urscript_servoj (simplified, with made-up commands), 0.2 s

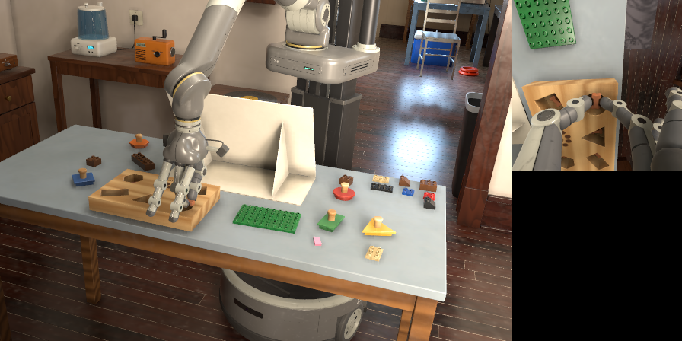R joints -10 60 2 75 -16 52 -17, 708 126 75, 0 0 -100, 96 28 0, 14, tips 0 -21 176, 30 118 163, 0 16 178, -30 117 164. Torso joints 820. Camera 1523 977 677, -72 -57 -41, -64 77 5
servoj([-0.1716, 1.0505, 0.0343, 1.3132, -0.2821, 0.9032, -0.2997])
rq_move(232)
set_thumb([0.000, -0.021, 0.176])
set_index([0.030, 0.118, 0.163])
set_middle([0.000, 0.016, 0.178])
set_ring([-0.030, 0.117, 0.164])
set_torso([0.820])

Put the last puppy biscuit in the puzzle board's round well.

servoj([-0.1441, 1.0665, 0.0378, 1.3010, -0.2856, 0.9060, -0.3333])
rq_move(255)
set_thumb([0.000, -0.019, 0.175])
set_index([0.030, 0.115, 0.165])
set_middle([0.000, 0.014, 0.177])
set_ring([-0.030, 0.119, 0.162])
